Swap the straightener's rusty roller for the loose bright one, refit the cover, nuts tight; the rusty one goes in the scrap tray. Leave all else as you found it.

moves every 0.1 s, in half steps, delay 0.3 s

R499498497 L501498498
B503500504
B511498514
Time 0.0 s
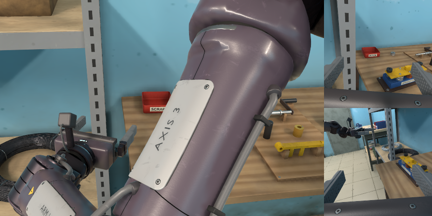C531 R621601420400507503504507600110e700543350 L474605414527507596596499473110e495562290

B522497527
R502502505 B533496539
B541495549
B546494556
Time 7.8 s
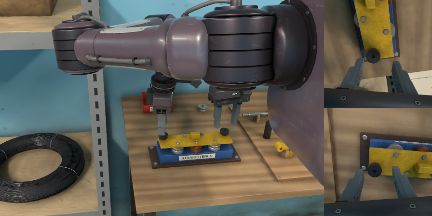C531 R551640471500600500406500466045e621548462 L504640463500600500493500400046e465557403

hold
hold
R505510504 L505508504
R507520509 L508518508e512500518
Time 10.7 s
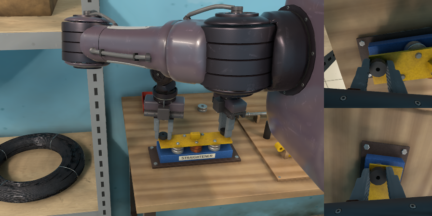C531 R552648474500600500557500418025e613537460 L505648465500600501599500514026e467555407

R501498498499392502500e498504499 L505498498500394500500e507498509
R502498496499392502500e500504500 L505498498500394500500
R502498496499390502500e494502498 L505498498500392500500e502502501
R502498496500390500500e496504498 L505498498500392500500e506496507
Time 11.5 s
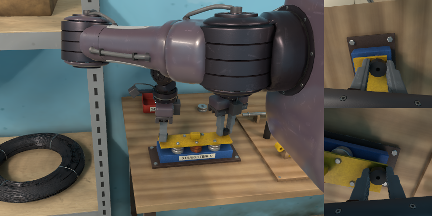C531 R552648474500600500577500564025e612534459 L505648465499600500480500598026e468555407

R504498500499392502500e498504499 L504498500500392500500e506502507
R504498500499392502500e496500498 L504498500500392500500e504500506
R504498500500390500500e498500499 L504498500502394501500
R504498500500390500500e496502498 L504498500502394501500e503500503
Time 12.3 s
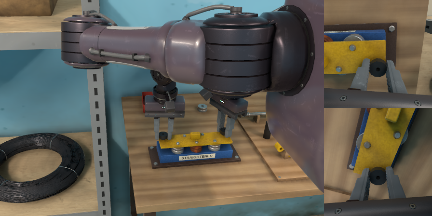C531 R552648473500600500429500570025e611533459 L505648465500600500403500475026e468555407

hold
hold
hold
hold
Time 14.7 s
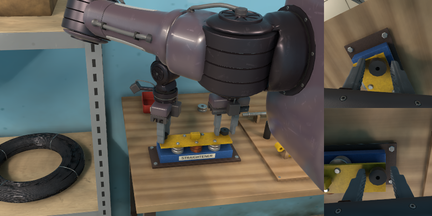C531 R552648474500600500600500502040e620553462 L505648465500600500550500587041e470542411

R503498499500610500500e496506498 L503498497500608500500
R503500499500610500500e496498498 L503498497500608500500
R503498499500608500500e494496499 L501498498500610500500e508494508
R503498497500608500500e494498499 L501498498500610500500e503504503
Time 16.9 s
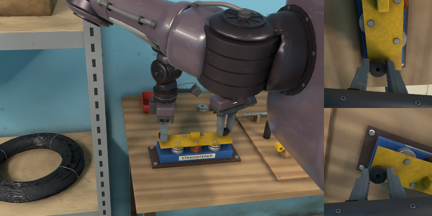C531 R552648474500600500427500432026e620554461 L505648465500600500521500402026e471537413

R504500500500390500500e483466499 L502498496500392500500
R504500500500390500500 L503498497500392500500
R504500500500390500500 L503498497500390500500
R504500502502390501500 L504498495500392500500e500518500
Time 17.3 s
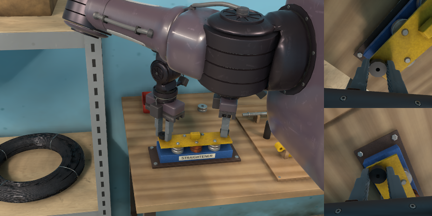C531 R552648473500600500501500400026e618547462 L505648466500600500586500448026e469543411

R504500502502390501500 L504498495500392500500
R504500502502392501500 L504498495500392500500
R502500501502390501500e476464490 L504498495500392500500
R502500501502390501500e478474490 L506498496500392500500
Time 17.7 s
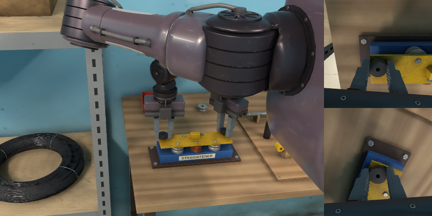C531 R552648473500600500575500434026e615540461 L505648466500600500596500528026e468547409

R502500501502390501500e489490495 L506498496500392500500
R502500501502390501500e494496498 L506498496500392500500
R502500501501390503500e498500499 L507498499500392500500
R501500503501390503500e498506499 L507498499500390500500
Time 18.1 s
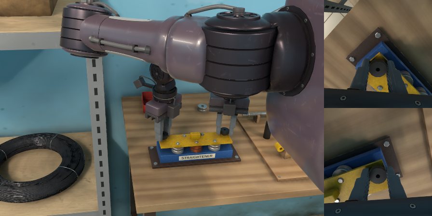C531 R552648473500600500599500510026e612534459 L505648465500600500544500590026e468551408

R502500501499390502500e497508501 L507498499500392500500e504514502
R500500500499390502500e496504500 L507498499500392500500e506498507
R500500500499390502500e496504500 L506498501500392500500
R500500500499390502500e496504498 L506498501500392500500e506504507
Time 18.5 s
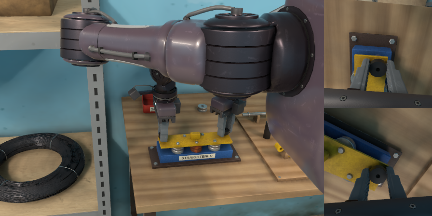C531 R552648473500600500559500581026e612534459 L505648465500600500463500593026e467555407

R500500500499390502500e498506499 L506498501500392500500e505498509
R500500500499390502500e502506501 L506498501500392500500
R500500500499390502500e498500499 L504498500502390501500
R501500498500396500514e496500498 L504498502502396501514
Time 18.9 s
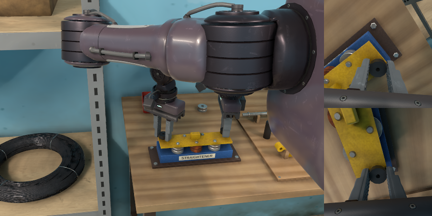C531 R552648473500600500480500598026e612534459 L505648465500600500407500536026e468554407

R501500498500424500500 L504498502500426500500
R501500498500458500500 L504498502500458500500
R501500498500482500500 L504498502502482501500
hold
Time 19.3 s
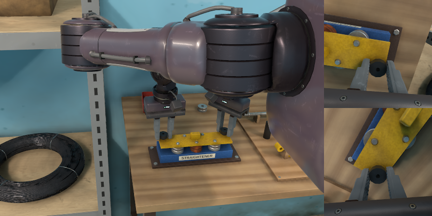C531 R552648474500600500417500555026e611533459 L505648465500600500408500460026e467557406

hold
L502498496
hold
hold
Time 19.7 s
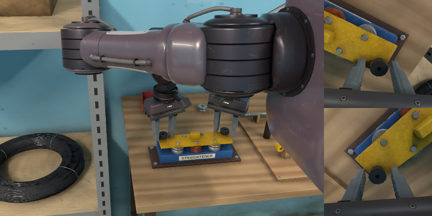C531 R552648474500600500410500544040e611532459 L505648466500600500414500449040e467557406

hold
R503498499499546502500 L503498499500546500500e505490509
R503498499499592502500 L503498499500592500500
R505500498500606500500 L503498499500606500500
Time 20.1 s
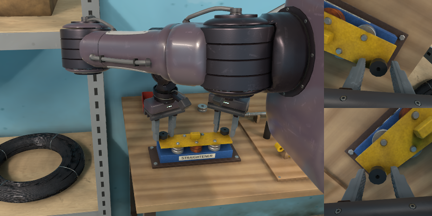C531 R552648474500600500410500544040e611532459 L505648465500600500414500449040e467557406

R503500497500608500500 L503498499499608502500e504482511
R501498498500610500500 L503498497499610502500
R503498499500610500500 L502498496500610500500
R503500497500608500500 L503498499500610500500
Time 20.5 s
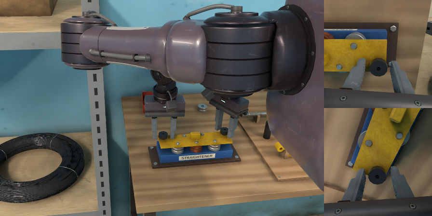C531 R552648474500600500455500589040e615539461 L505648465500600500401500511040e468554407

R503500499500608500500 L501498498500610500500e506482511
R503498499500610500500 L503498499500608500500
R503498499500610500500 L503498499500608500500
R503500499500608500500 L503498497500610500500e509480515
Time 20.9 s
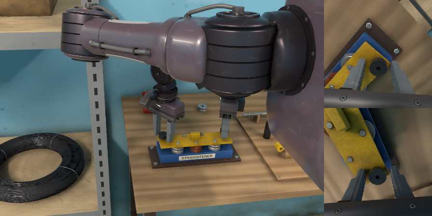C531 R552648474500600500536500593040e618547462 L505648465500600500442500582040e468550408

R503500497500608500500 L503498497500610500500
R502498496500610500500e499512497 L501498498500610500500
R501498498500610500500e494504498 L501498498500610500500
R501498498500608500500e496500498 L503498499500608500500
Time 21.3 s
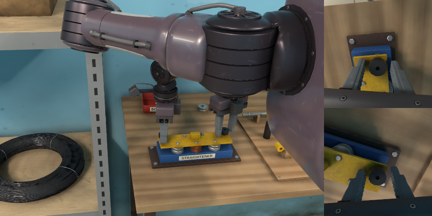C531 R552648474500600500593500536040e620554462 L505648465500600500521500598040e469546410

R503498497500610500500e498498499 L502498496500608500500
R503498499500610500500e496502498 L503498499500610500500
R503498499500608500500e494496499 L503498499500610500500
R503498499500610500500 L503498497500610500500
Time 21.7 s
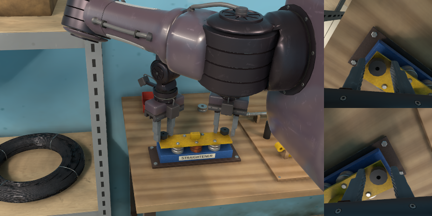C531 R552648473500600500589500455040e620554462 L505648465500600500587500550040e470541412

R501498498500610500500e496504498 L501498498500610500500
R503500497500610500500e494500498 L501498498500608500500e508494506
R503498497500608500500e494502498 L503498499500608500500e504506502
R502498496500608500500e496500498 L501498498500608500500
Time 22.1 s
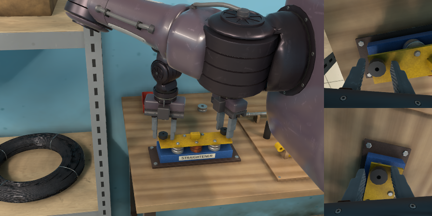C531 R552648474500600500526500404040e620554461 L505648465500600500595500469040e472536414

R503500499500610500460e496502498 L502498496500610500460e505498504
R503498499500610500500e496500498 L503498499500610500500
R503498499500600500500e496500498 L503498499500600500500
R503498497499562502500 L503498499500562500500
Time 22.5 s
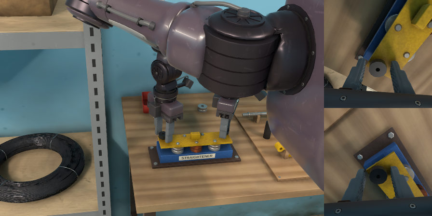C531 R552648474500600500447500415040e620554461 L505648465500600500541500409040e472536414

L503498499500522500500
R503498497500502500500
hold
hold
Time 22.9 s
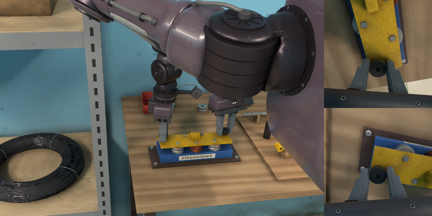C531 R552648474500600500409500459026e621554461 L505648465500600500484500401026e473533415

R503498497500500500500
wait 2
R503498497500462500500 L503498499500462500500
R503498497500424500500 L503496499500424500500
R503498497500404500500 L503496499500404500500
R503498497500394500500e485470500 L503498499500396500500
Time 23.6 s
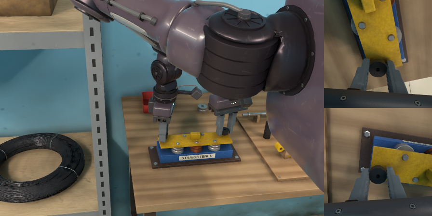C531 R552648474500600500414500449026e620554462 L505648465500600500495500400026e473534414

R503498497500390500500 L503496499500392500500
R504498500500390500500 L503496497500392500500
R504498500500392500500e482468497 L503498497500392500500
R504498500502392501500 L503498497500392500500
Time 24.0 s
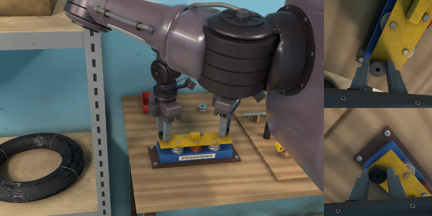C531 R552648473500600500474500403026e618548462 L505648465500600500566500425026e471540412

R504498500502390501500 L503498497500392500500e498520499
R504498502502390501500 L503496497500392500500
R504498502502392501500e476466490 L503496497500392500500
R504498502502392501500 L503496497500392500500
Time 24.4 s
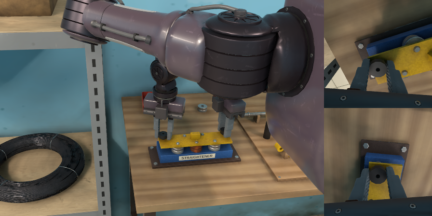C531 R552648473500600500554500416026e616541461 L505648465500600500600500497026e469544411

R504498502502390501500e483482493 L505496498500392500500e504516502
R504498502502390501500e492496499 L505498498500390500500
R503498503502392501500e494502499 L505498498499390502500
R501498503502390501500e498502499 L505496498499392502500
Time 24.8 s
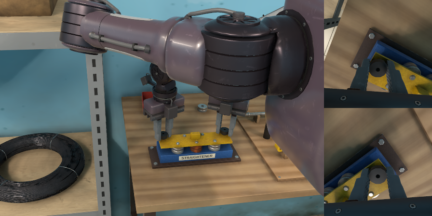C531 R552648473500600499599500484026e612534459 L505648465500600500570500572026e468549409

R501498503501390503500e496504498 L505496498500392500500
R501498503501392503500e500502500 L505496498500392500500
R499498502501390503500e498502499 L505498498500392500500
R499498502501390503500e496502498 L507498499500392500500e504512502
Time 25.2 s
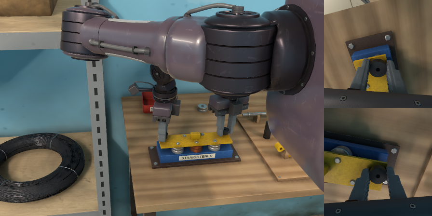C531 R552648473501600500579500562026e612534459 L505648465500600500494500600026e468552408

R499498502499390502500e497504501 L506498501500392500500e504498506
R500498500499390502500e499508502 L506498501500390500500
R500498500499390502500e498506499 L506496501502390501500e503500503
R500498500499392502500e496502498 L504496500502392501500e501498503
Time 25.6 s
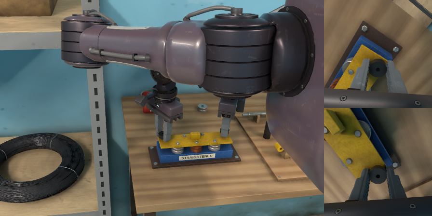C531 R552648473501600500507500600026e612534459 L505648465500600500423500564026e468554407

R500498500499392502500e500504500 L504496500502392501500
R501498498499396502514e496500498 L504498500502398501514
R501498498499424502500 L504498500502426501500
R501498498500458500500 L504498500502458501500
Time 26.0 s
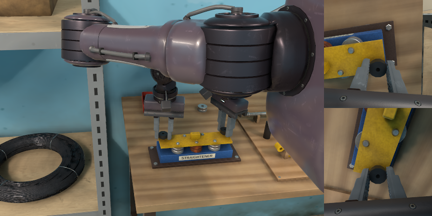C531 R552648474500600500431500573026e612534459 L505648465500600500401500486026e468555407

R503498499500482500500 L504498500500482500500
L501498498
L501498498
hold
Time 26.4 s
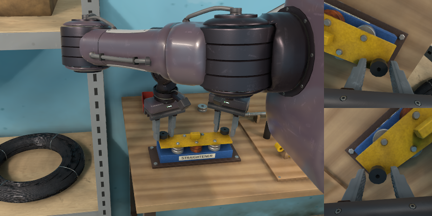C531 R552648474500600500409500541040e611532459 L506648465500600500414500450040e468557407

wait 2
R502500496500546500500 L503498499502546501500
R501500498500592500500 L503498499500592500500e503484508
R504498500500606500500 L501498498500606500500
R504498500500608500500 L503498499500608500500
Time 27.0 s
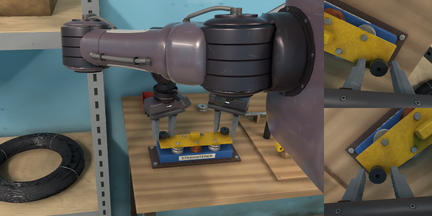C531 R552648474500600500411500545040e611533459 L505648465500600500411500454040e467556407

R503500499500610500500 L503498497500610500500e503482508
R502498496500610500500 L503498497500610500500
R503498497500608500500 L501498498500610500500
R503498499500608500500 L503498499500610500500
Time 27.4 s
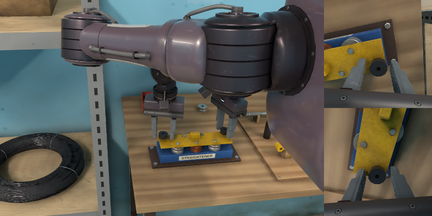C531 R552648474500600500472500596040e616541461 L505648465500600500405500533040e468552408

R503500499500610500500 L503496499500608500500e509480515
R502500496500610500500 L503498497500608500500
R501498498500608500500 L503498499502610501500
R503498499500608500500 L502498496502610501500
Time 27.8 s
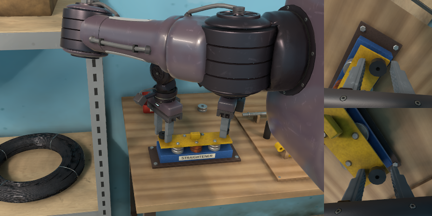C531 R552648474500600500552501586040e619548462 L505648465500600500461500592040e468548409

R503498497500608500500e498512499 L501498498500608500500e507478514
R503500497501610498500e494504498 L501498498500608500500
R501498498500610500500e496502498 L503498499500610500500
R501498498500608500500e499506497 L503498499500610500500
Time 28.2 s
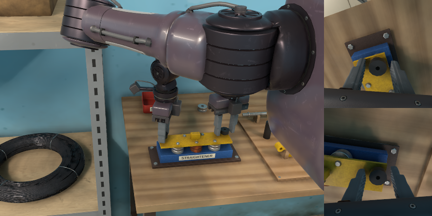C531 R552648474500600499598500519040e621553462 L505648465500600500542500591040e469544410

R503498499500608500500e494500499 L503498499500608500500
R503498497500610500500e494498499 L503498497500608500500
R503498499500610500500e496504498 L503498497500610500500
R503498499500610500500e494502498 L501496498500610500500e508494506
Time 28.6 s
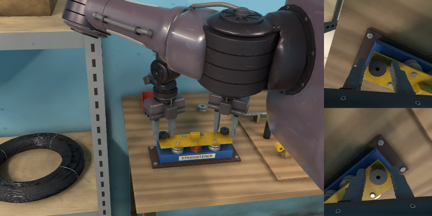C531 R552648474500600500580500440040e620554462 L505648465500600500595500530040e471539412

R503498497500610500500e494502499 L501498498500610500500
R502498496500610500500e494500499 L501498498500610500500e503504503
R501498498500608500500e492498499 L503498499500610500500
R503498499500608500460e496502498 L501498498500608500460e501506503
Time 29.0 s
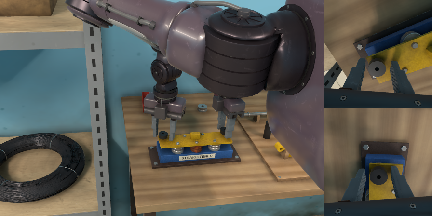C531 R552648474500600500509500400040e620554462 L505648465500600500586500450040e472536414

R503500499500608500500e496500498 L503496499500608500500
R503500497500602500500 L502500496500600500500
R501496498500562500500e499506497 L503498499500562500500
R503498497499522502500 L503498499500522500500
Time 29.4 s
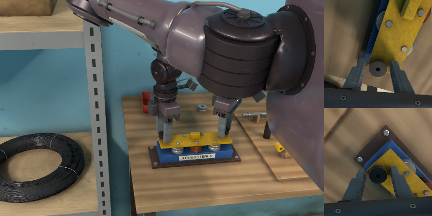C531 R552648474500600500433500426040e620553461 L505648465500600500521500402040e472536414

R503498499
hold
hold
hold
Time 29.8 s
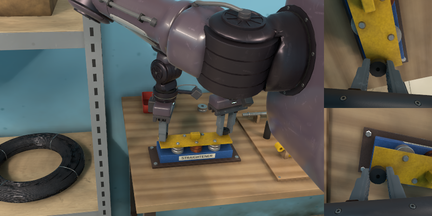C531 R552648474500600500410500457025e620554461 L505648465500600500482500402025e473534414

R503498499500462500500 L503498499500462500500
R503498499500424500500 L503498499500424500500
R503498499500404500500e487472501 L503498499500404500500
R503498499500396500500 L503498499500396500500
R503498499500390500500 L503498499500392500500
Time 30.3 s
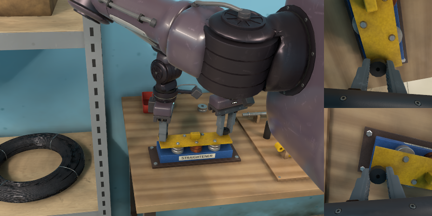C531 R552648474500600500420500440025e620553462 L505648465500600500502500400025e472536413

R503498499500390500500 L503498497500392500500
R503498499500392500500e482468497 L503498497500392500500e496520498
R504498500500390500500 L503498497500390500500
R504498500500390500500 L503498497500392500500
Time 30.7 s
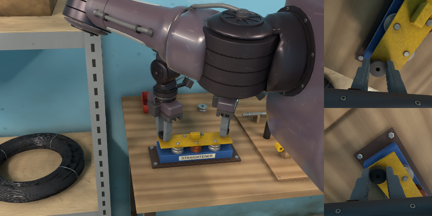C531 R552648473500600500487500401025e618546462 L505648465500600500573500431025e470542411

R504498502500392500500e479468493 L503498497500392500500
R504498502500392500500 L503498497500392500500
R502498501502390501500 L503498497500392500500
R502498501502390501500 L505498498500392500500
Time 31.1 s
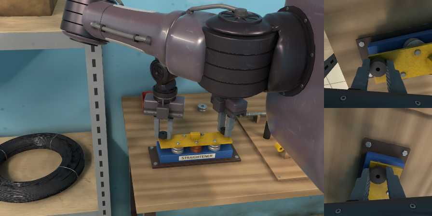C531 R552648473500600500565500424025e615539461 L505647465500600500600500507025e469546410

R502498501500390500500e489492495 L505498498500390500500e502516501
R502498501500390500500e502506501 L505498498500390500500
R502498501499390502500e500504500 L505498498499392502500
R502498501499390502500e498500499 L505498498500392500500
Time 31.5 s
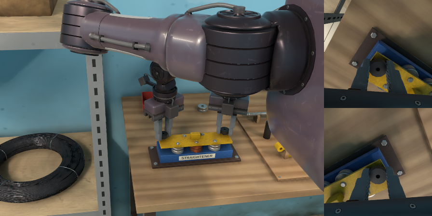C531 R552647473500600500600500497025e612533459 L505647465500600500562500578025e468550408

R502498501502392501500e494506499 L505498498500392500500
R502498501499392502500e494506499 L505498498500392500500
R500498500499390502500e498506499 L505498498500390500500e505506504
R500498500501390503500e496504498 L504498500500390500500e504502506
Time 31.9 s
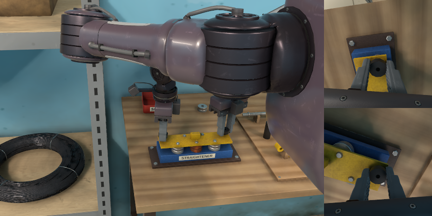C531 R552647473500600500569500572025e612534459 L505647465500600500484500599025e468553407

R500498500499390502500e494502498 L504498500500392500500
R500498500499390502500e496504498 L504498500500392500500e503498503
R500498500499390502500e500502500 L504498500500390500500
R500498500499390502500e500504500 L504498500500392500500
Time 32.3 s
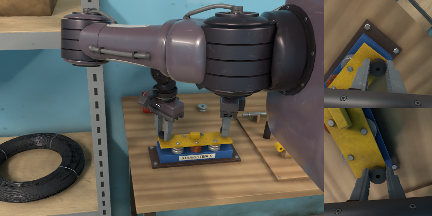C531 R552647473500600500493500600025e611533459 L505647465500600500417500555025e467555407

R501498498499396502515e496502498 L504498500500398500515e506514502
R501498498500426500500 L504498500500424500500
R501498498500458500500 L504498500500458500500
R501498498499482502500 L503498499500482500500
